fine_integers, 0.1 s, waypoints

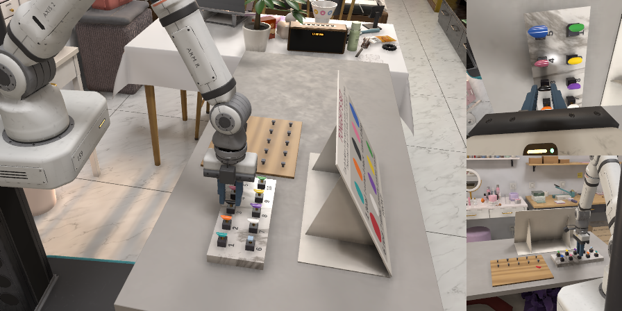R 544 -111 63, 1 0 -100, 100 -9 1, 26. Base. Camera 606 -848 699, -6 82 -57, 100 9 1
54372,-11129,6315,23147,21161,67,2590,0,0,0

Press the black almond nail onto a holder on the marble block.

54381,-11144,6284,23123,21236,23,3490,-45,0,0
